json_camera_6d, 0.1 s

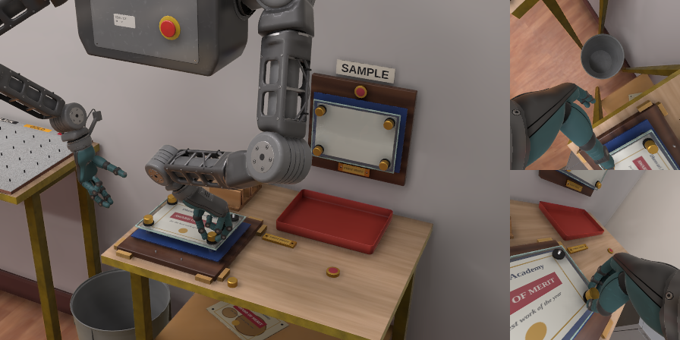R -104 157 1709, -2 88 47, 100 3 -1, 16, tips 14 29 124, 24 60 125, 6 60 125, -10 43 55. L -372 49 1864, 78 62 -8, 47 -66 -59, 96, tips 15 12 123, 24 -106 124, 6 -106 125, -10 -41 66. Base. Camera 1025, 1 -88 -47
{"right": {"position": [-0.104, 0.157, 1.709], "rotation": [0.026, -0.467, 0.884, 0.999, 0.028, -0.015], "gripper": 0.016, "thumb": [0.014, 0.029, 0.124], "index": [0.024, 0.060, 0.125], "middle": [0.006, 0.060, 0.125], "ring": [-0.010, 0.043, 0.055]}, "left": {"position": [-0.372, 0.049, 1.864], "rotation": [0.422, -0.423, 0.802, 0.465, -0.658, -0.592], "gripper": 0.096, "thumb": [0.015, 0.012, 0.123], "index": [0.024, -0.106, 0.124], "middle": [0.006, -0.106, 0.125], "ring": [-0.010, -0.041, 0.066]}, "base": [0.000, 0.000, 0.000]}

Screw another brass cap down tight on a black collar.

{"right": {"position": [-0.106, 0.157, 1.711], "rotation": [0.334, -0.433, 0.838, 0.942, 0.167, -0.290], "gripper": 0.001, "thumb": [0.019, 0.043, 0.120], "index": [0.023, 0.054, 0.123], "middle": [0.006, 0.054, 0.123], "ring": [-0.010, 0.043, 0.056]}, "left": {"position": [-0.373, 0.049, 1.864], "rotation": [0.422, -0.423, 0.802, 0.466, -0.658, -0.592], "gripper": 0.096, "thumb": [0.015, 0.012, 0.123], "index": [0.024, -0.106, 0.125], "middle": [0.006, -0.106, 0.125], "ring": [-0.010, -0.040, 0.065]}, "base": [0.000, 0.000, 0.000]}
